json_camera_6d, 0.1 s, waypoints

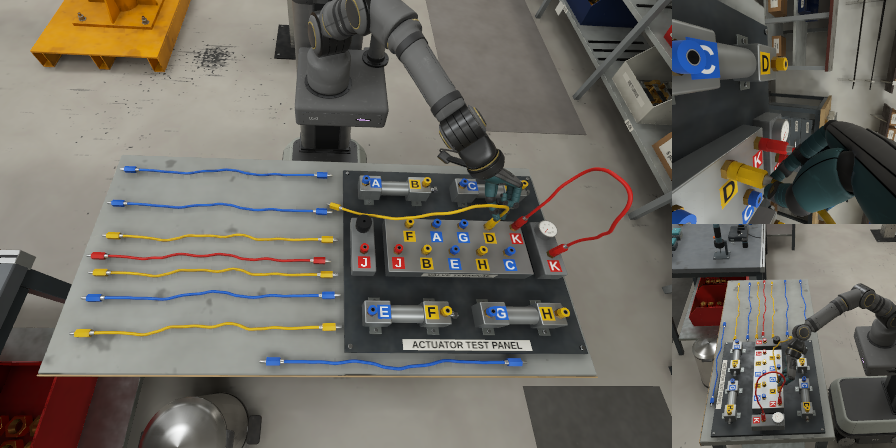R 343 -18 654, 9 92 38, 98 -16 13, 0, tips 12 32 104, 14 46 106, 5 38 54. Base. Camera 1482, 5 -44 -89
{"arm": {"position": [0.343, -0.018, 0.654], "rotation": [-0.182, -0.361, 0.915, 0.979, -0.156, 0.134], "gripper": 0.000, "thumb": [0.012, 0.032, 0.104], "index": [0.014, 0.046, 0.106], "middle": [0.005, 0.038, 0.054]}, "base": [0.000, 0.000, 0.000]}

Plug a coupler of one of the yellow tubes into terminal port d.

{"arm": {"position": [0.343, -0.019, 0.654], "rotation": [-0.182, -0.361, 0.915, 0.979, -0.156, 0.134], "gripper": 0.014, "thumb": [0.013, 0.020, 0.104], "index": [0.012, 0.058, 0.105], "middle": [0.005, 0.037, 0.061]}, "base": [-0.001, -0.001, 0.000]}
